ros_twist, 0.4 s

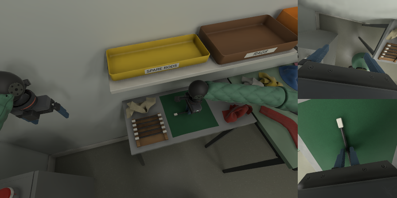R 731 -72 19, 0 0 -100, 100 3 0, 16. L 728 562 239, 0 0 -100, 0 -100 0, 110. Base. Camera 417 211 748, 52 -9 -85, -21 -98 -3

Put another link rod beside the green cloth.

right_twist: {linear: {x: -0.002, y: 0.019, z: 0.058}, angular: {x: 0.00, y: 0.00, z: 0.00}}
right_gripper: {position: 0.016}
left_twist: {linear: {x: 0.000, y: 0.000, z: 0.000}, angular: {x: 0.00, y: 0.00, z: 0.00}}
left_gripper: {position: 0.110}
cmd_vel: {linear: {x: 0.000, y: 0.000}, angular: {z: 0.000}}
